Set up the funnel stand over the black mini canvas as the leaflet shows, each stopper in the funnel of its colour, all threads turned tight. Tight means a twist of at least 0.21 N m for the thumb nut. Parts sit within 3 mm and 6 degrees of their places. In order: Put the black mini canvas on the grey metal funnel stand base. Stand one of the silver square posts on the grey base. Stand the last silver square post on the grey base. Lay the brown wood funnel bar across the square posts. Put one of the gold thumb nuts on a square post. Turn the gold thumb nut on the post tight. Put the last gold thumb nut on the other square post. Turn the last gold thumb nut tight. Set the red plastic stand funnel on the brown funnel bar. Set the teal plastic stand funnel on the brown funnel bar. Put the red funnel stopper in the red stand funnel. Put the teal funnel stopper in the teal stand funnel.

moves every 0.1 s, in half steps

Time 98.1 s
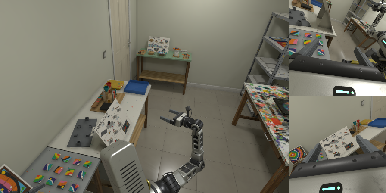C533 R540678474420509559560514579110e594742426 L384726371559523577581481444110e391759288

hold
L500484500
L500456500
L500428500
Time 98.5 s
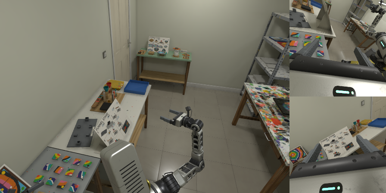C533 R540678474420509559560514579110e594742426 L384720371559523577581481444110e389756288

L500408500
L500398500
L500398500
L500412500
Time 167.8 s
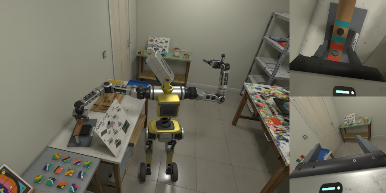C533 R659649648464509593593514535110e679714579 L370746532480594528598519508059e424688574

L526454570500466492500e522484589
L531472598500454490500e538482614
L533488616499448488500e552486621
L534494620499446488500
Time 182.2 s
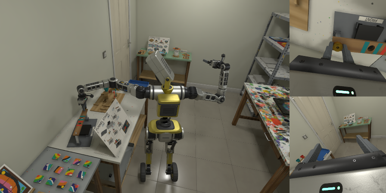C533 R659649648464509593593514535110e679714580 L367749570500600500490500400029e433691599

L500500500500604500500
L500500500500612500500
L500500500500612500500
L500500500500612500500
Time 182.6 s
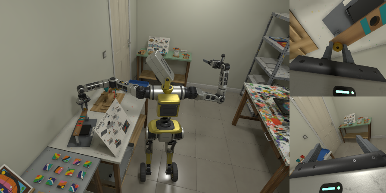C533 R659649648464509593593514535110e679714580 L367749570500600500422500438029e433690599

L500500502500614500500
L500500502500614500500e500506502
L500500502500612498500
L500500500500612498500
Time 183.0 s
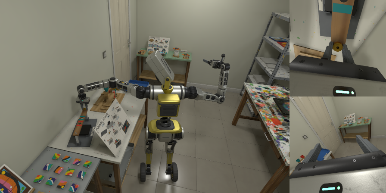C533 R659649648464509593593514535110e679714580 L367749570500600500401500516029e433691599

L502500500500612500500
L502500500500612500500
L500500500500612498500
L500500500500614498500
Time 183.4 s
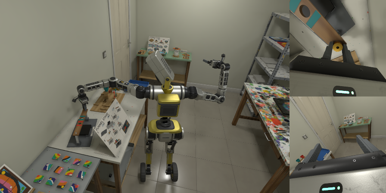C533 R659649648464509593593514535110e678714580 L367749570500600500446500584029e433690599

L502500500500614500500
L502500500500604500500
L500500500500566500500
hold
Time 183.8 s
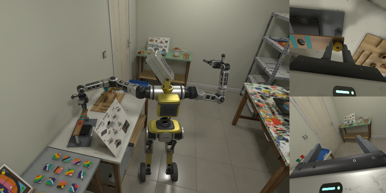C533 R659649648464509593593514535110e678714580 L367749570500600500510500600029e433689599

L500500500500504500500
hold
L500500500500508500500
L500500500500546500500
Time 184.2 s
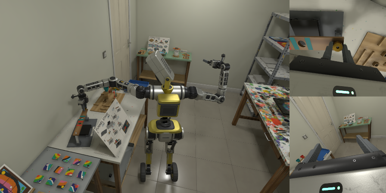C533 R659649648464509593593514535110e678714580 L367749570500600500515500599029e433689599

L500500500500588500500
L500500500500608500500
L500500500500612500500
L500500500500612500500e500504500
